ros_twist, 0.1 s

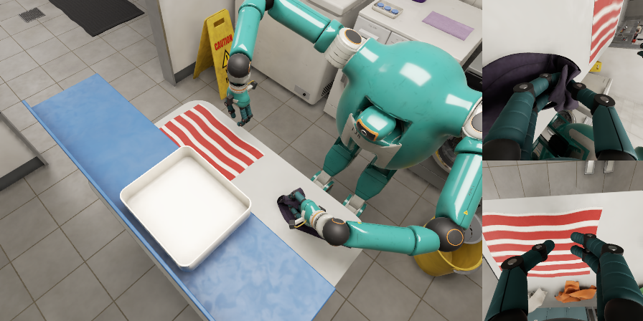R 393 -395 973, 0 0 -100, 1 100 0, 24, tips 0 -21 145, 12 20 147, -12 20 147. L 461 -63 869, -27 -74 -62, -22 -58 79, 0, tips 0 11 146, 12 -5 145, -12 -5 146. Base. Camera 929 112 1809, -41 -37 -83, -69 72 2

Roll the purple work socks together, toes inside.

right_twist: {linear: {x: 0.000, y: 0.000, z: 0.000}, angular: {x: 0.00, y: 0.00, z: 0.00}}
right_gripper: {position: 0.024}
right_thumb: {thumb_x: 0.000, thumb_y: 0.000, thumb_z: 0.000}
right_index: {index_x: 0.000, index_y: 0.000, index_z: 0.000}
right_middle: {middle_x: 0.000, middle_y: 0.000, middle_z: 0.000}
left_twist: {linear: {x: 0.006, y: 0.018, z: -0.014}, angular: {x: -0.26, y: 0.12, z: 0.08}}
left_gripper: {position: 0.000}
left_thumb: {thumb_x: 0.000, thumb_y: 0.000, thumb_z: 0.000}
left_index: {index_x: 0.000, index_y: 0.000, index_z: 0.000}
left_middle: {middle_x: 0.000, middle_y: 0.000, middle_z: 0.000}
cmd_vel: {linear: {x: 0.000, y: 0.000}, angular: {z: 0.00}}
